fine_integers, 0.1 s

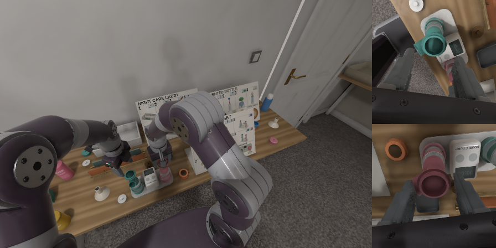R 395 -62 189, 3 0 -100, -11 99 0, 58. L 393 92 250, 0 0 -100, 81 -58 0, 58. Base. Camera 17 -30 811, 65 -27 -71, -38 -93 0
39477,-6226,18886,-1774,31108,37,5780,39258,9226,24969,-27936,-14305,-15,5795,0,0,0

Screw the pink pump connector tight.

39453,-6274,18808,-6897,30441,-18,1780,39255,9221,24964,-27924,-14326,-24,5795,-2,10,0
